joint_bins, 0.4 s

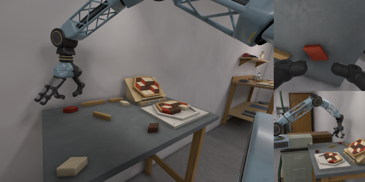R joints 6 52 30 75 -27 59 -75, 856 148 86, 1 0 -100, -21 98 -1, 40, tips 0 -33 158, 30 125 157, 0 30 160, -30 123 159. Torso joints 506. Base. Camera 183 343 295, 68 -69 -24, -70 -71 7

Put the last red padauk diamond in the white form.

136 137 143 127 111 129 56 67 128 128 128 128 128 128 128 128 128 128 128 128 128 128 128 128
